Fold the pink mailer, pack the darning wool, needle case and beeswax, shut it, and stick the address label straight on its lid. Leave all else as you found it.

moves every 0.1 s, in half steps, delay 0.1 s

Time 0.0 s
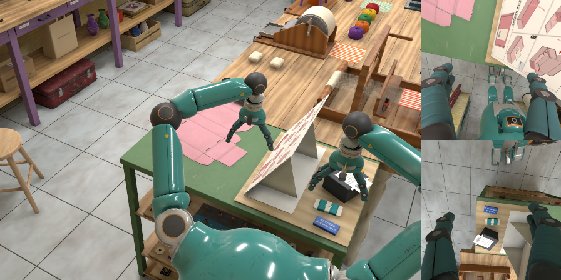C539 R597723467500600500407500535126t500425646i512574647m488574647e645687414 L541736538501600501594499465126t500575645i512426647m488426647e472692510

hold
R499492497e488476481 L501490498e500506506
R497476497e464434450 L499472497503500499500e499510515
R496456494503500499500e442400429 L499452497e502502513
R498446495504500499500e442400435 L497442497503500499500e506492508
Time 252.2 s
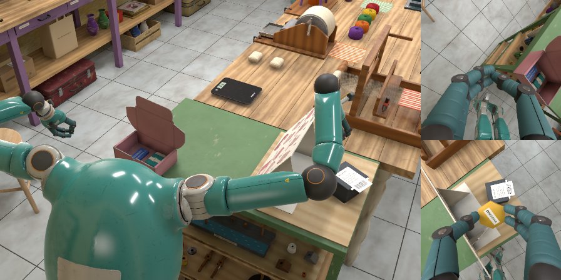C539 R609717529536589528547508412042t500472645i512530646m488532646e573696447 L370763584525588540594467513000t500507645i512498646m488498646e306708504

hold
hold
hold
hold
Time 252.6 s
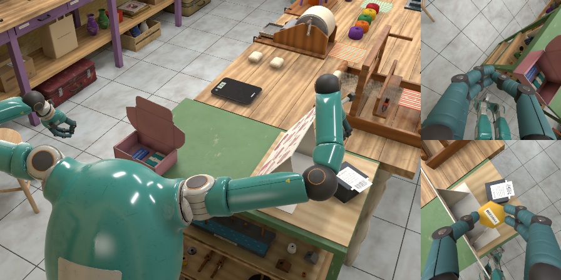C539 R610717529536589528547508412042t500472645i512530646m488532646e574696447 L370763584525588540594468513000t500507645i512498646m488498646e306708504

hold
R463502521500494500500
R424504543500486500500
R407504555498482499500
R407502555498484499500
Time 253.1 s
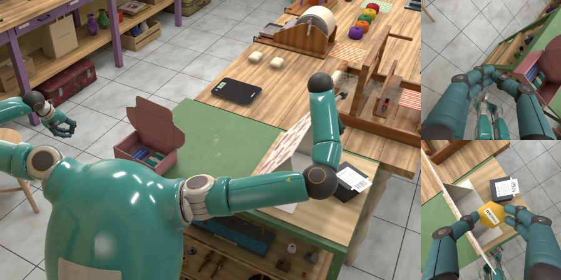C539 R597717537534589530554508416042t500472645i512530646m488532646e574697451 L370763584525588540594468513000t500507645i512498646m488498646e306708504

R410504553500484500500
R410504553500482500500
R410504552500482500500
R408504553500484500500
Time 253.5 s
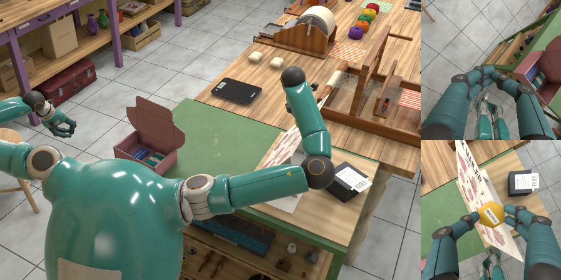C539 R580718547531589533563507423042t500472645i512530646m488532646e575698463 L370763584525588540594468513000t500507645i512498646m488498646e306708504

R408506551498484499500e493500563
R407506548498484499500
R405508541497484501500
R402512534497486501500
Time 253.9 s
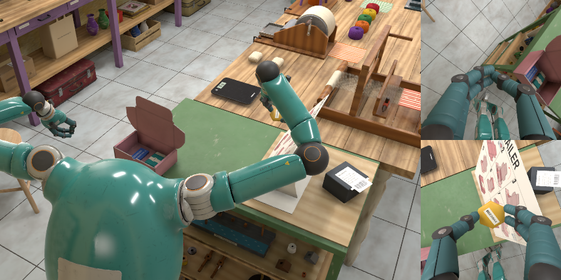C539 R560719558527589536572506431042t500472645i512530646m488532646e573698478 L370763584525588540594468513000t500507645i512498646m488498646e306708504

R401518523497488503500
R398520513495490502500
R400522501493492502500
R400526491492492504500e474494550
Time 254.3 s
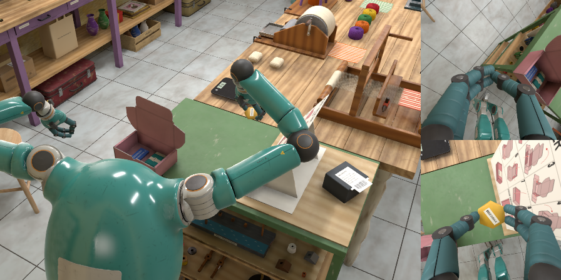C539 R535724563523591535578505437042t500472645i512530646m488532646e569698491 L370763584525588540594468513000t500507645i512498646m488498646e306708504

R402530483492494506500e474484540
R402530479492496506500e469480542
R402530477490496505500e467488548
R402532477490496505500e460484550
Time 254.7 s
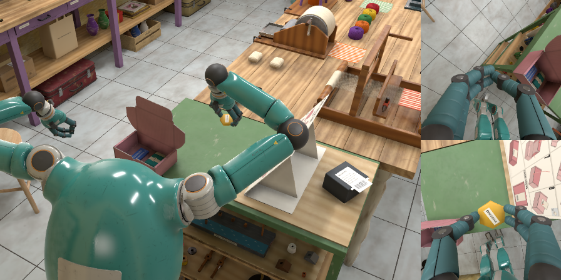C539 R514731559519594529580503440042t500472645i512530646m488532646e562696501 L370763584525588540594468513000t500507645i512498646m488498646e306708504

R402528479490496505500e454476548
R404532477490496505500e450488553
R404530477490496505500e447496556
R403532479490496505500
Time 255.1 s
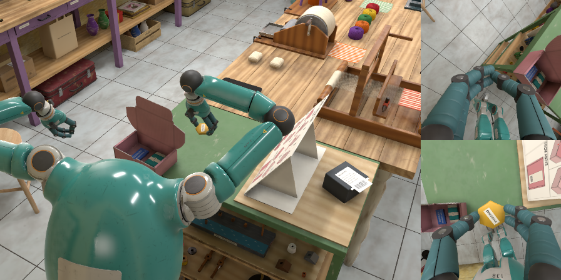C539 R495736555515596524581502442042t500472645i512530646m488532646e552692512 L370763584525588540594468512000t500507645i512498646m488498646e306708504

R402534489490496505500
R403534500492496506500
R405540518490498505500
R412542533490498505500
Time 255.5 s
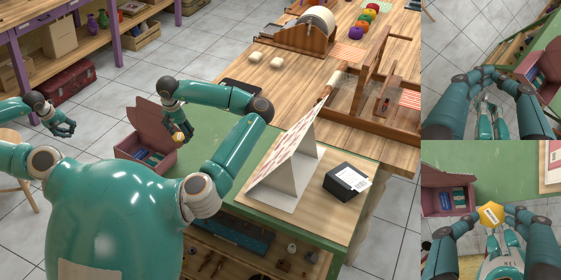C539 R474744553512598518583500444042t500472645i512530646m488532646e536695526 L370763584525588540594468513000t500507645i512498646m488498646e306709504

R420542548491498507500
R425544559491500507500
R431546565493500508500
R440554564494500506500
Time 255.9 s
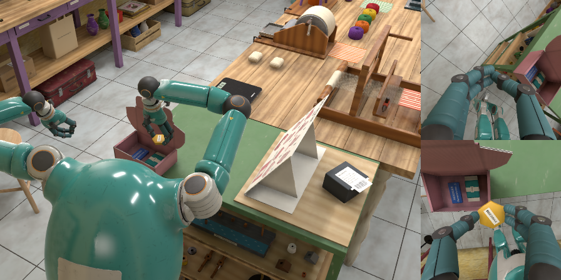C539 R456753564507599510583499444042t500472645i512530646m488532646e521702535 L370763584525588540594468513000t500507645i512498646m488498646e306709504

R460570556
R479580543499500502500
R493556525
R501520509
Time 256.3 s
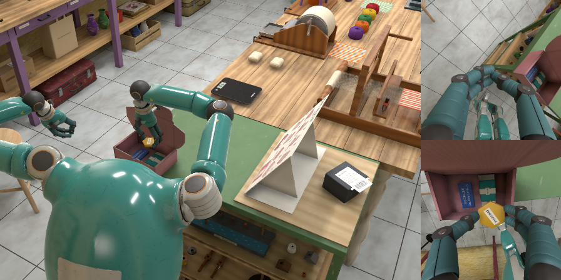C539 R449768575505600506583499444042t500472645i512530646m488532646e513711538 L370763584525588540594468513000t500507645i512498646m488498646e306709504

hold
hold
hold
hold
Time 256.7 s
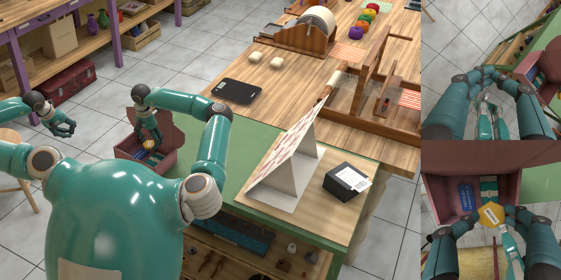C539 R449769575505600507583500444042t500472645i512530646m488532646e513711538 L370763584525588540594468513000t500507645i512498646m488498646e306709504

hold
R500498500
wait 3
R496540505500504500500
R491580507500506500500
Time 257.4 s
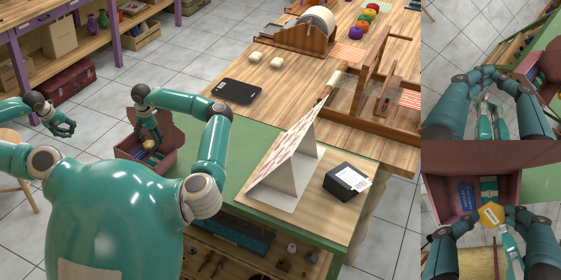C539 R449772576505600508582500443042t500472645i512530646m488532646e513712539 L370763584525588540594467512000t500507645i512498646m488498646e306708504

R492590504
R497570503
R500560500
R500552500
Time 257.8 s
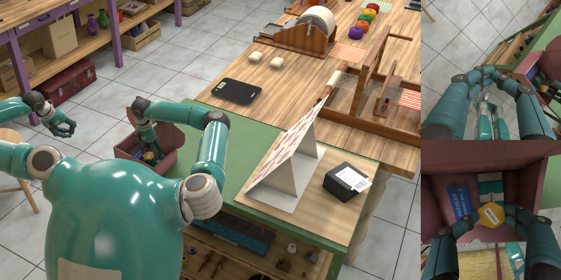C539 R448790576505600507581500442042t500472645i512530646m488532646e511722539 L370763584525588540594468512000t500507645i512498646m488498646e306709504

R500534500
hold
hold
hold
R500500500500502500500t500506499i500493499m500497500
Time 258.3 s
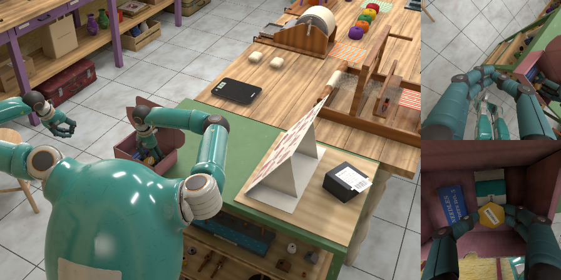C539 R448793576505600507581500442042t500472645i512530646m488532646e511724539 L370763584525588540594468512000t500507645i512498646m488498646e306709504

Rt500499500i500499500m500499500
Rt500499500i500502500m500502500
Rt500497500i500503500m500503500
Rt500497500i500504500m500505500
Rm500503500
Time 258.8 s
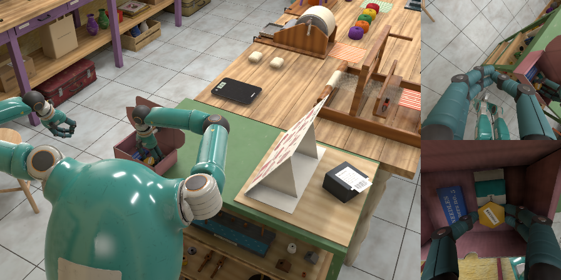C539 R448793576505600507581500441048t500469646i512533647m488534646e511724539 L370763584525588540594468513000t500507645i512498646m488498646e306709504

Rt500496500m500501500
Rm500499500
hold
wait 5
R498454495503500499500 L513500494499514502500t500501500i500498500m500498500
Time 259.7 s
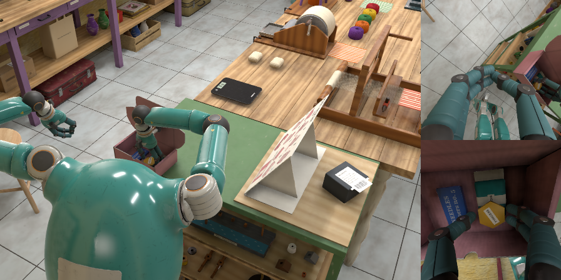C539 R448793576505600507581500441053t500465646i512534647m488535646e511724539 L370763584525588540594468513000t500507645i512498646m488498646e306709504

R495408490505498498500 L525500490498526506500t500510501i500488501m500488501
R494388487505498498500e500426494 L528498486497532508500t500520501i500477501m500479501
R499392485505496498500 L530500487497532508500t500521501i500477501m500477501
R504398482510484497500 L529500489498532506500t500515500i500481500m500481500
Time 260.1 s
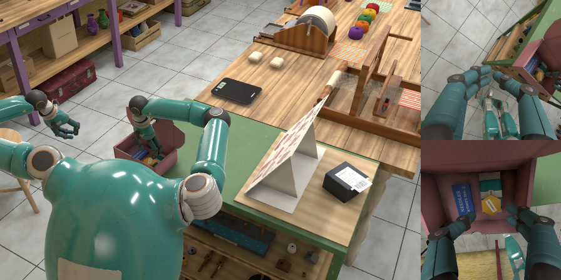C539 R447774575507599511581501442053t500465646i512535647m488535646e512710538 L375763582528590534596472495018t500520646i512485647m488485647e307705508

R510408478513474500500 L530502487497532508500m500489500
R514420477516468501500 L530498487497532508500
R518432479516466503500 L527498488496530505500i500498500
R519444481514466503500 L517500493497518503500
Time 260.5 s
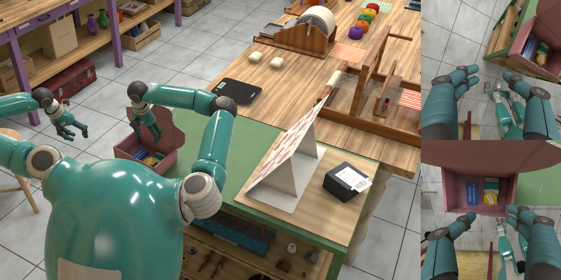C539 R449753570502597524592507463053t500465646i512535647m488535646e520700534 L382763578531592524593477471043t500530646i512470647m488471647e310702513

R523452483514466503500 L505500498
R528458486514466503500
R530462491513464505500
R534468495513464505500
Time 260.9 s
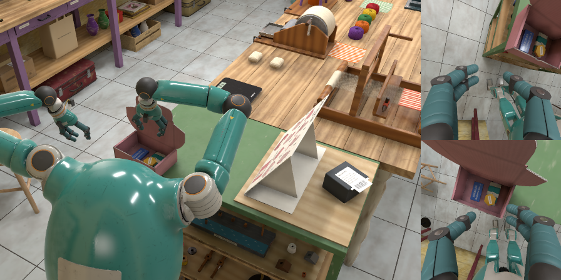C539 R454745567494594533598511485053t500465646i512535647m488535646e531698529 L383763578531592523592477469043t500530646i512470647m488471647e310701514

R537474496513466505500
R539478499513464505500
R540482499511464504500
R542484502511464504500
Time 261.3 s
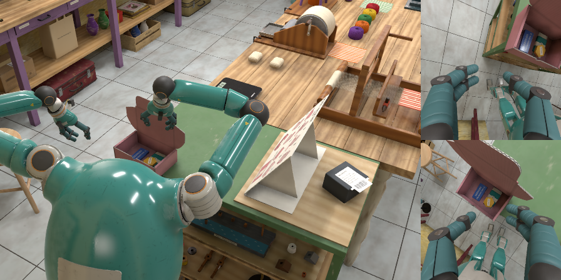C539 R462739566481590539598515514053t500465646i512535647m488535646e545700522 L383763578531592523592477469043t500530646i512470647m488471647e310701514

R544484502511464504500
R544486502513464505500
R543486504513464506500
R543486504511464506500
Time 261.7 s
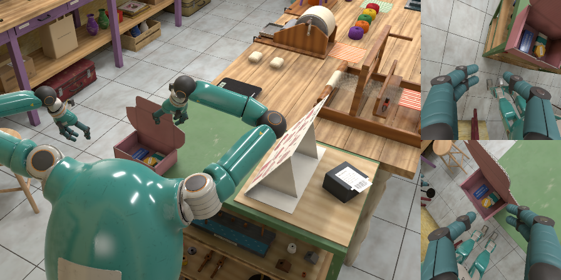C539 R471736567468586540590515540053t500465646i512535647m488535646e557705512 L383763578531592523592477469043t500530646i512470647m488471647e310701514

R543486504511464504500
R543486504513464505500
R543486504513464505500
R543486504513464505500e528514463
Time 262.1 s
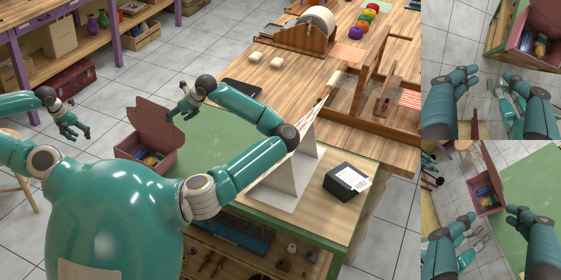C539 R481732567453580537573513567053t500465646i512535647m488535646e565710503 L383763578531592523592477469043t500530646i512470647m488471647e310701514

R545486505511464504500
R543484504511464504500
R543486504513464505500
R543486504513464505500
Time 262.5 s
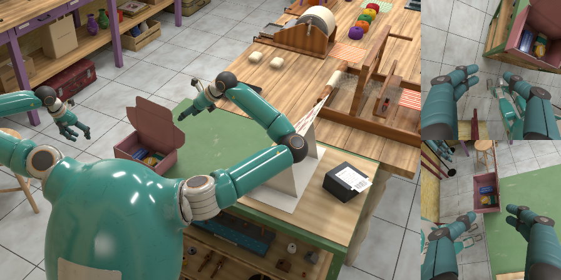C539 R490729568441575530553508585053t500465646i512535647m488535646e569713498 L383763578531592523592477469043t500530646i512470647m488471647e310701514

R543486504511464504500
R543486504511464504500
R539488505511466504500
R524492504508478503500
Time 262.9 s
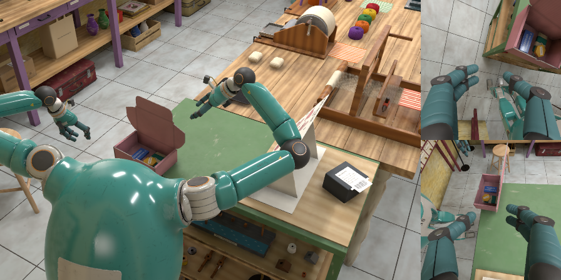C539 R499726568433571519529501596053t500465646i512535647m488535646e569717498 L383763578531592523592477469043t500530646i512470647m488471647e310701514

hold
hold
hold
hold
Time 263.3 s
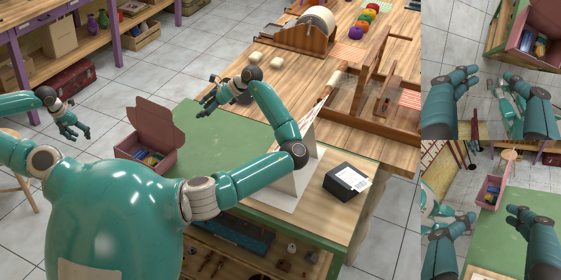C539 R500725568432571518525500597053t500465646i512535647m488535646e569718498 L383763578531592523592477469043t500530646i512470647m488471647e310701514

hold
B499503498
B498507494
B496513490
B494518486
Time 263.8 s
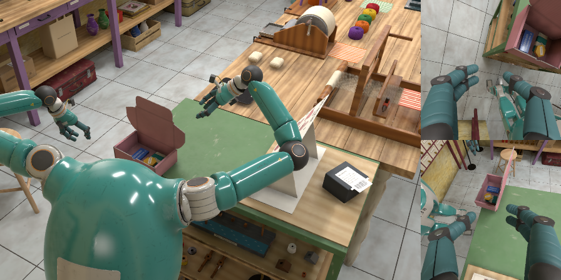C539 R500725568432571519527500596053t500465646i512535647m488535646e567718496 L383763579531592522592477468043t500530646i512470647m488471647e308701516

B493523483
B492528479
B491531477
B491534474
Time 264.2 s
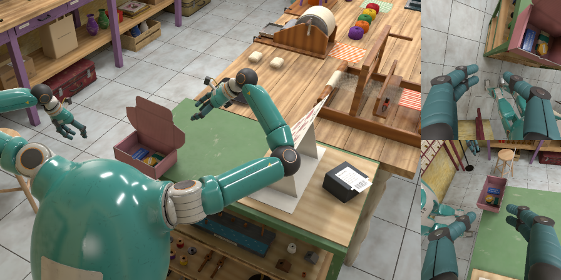C539 R493725563433571523533500594053t500465646i512535647m488535646e557718488 L377763582532592520590477462043t500530646i512470647m488471647e300701523

R498500499 B490535473
B490537472
B490537472
B490536472
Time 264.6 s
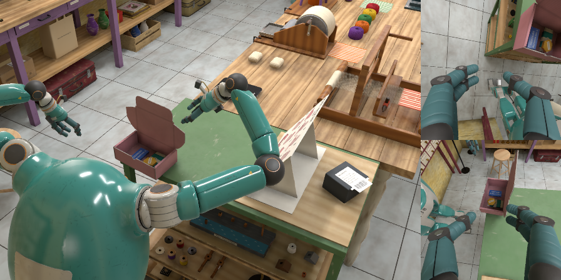C539 R485725558435571529541500591053t500465646i512535647m488535646e542718478 L371763586534592518586477454043t500530646i512470647m488471647e289701535

B490535473
B490533474
B491530477
B492527480
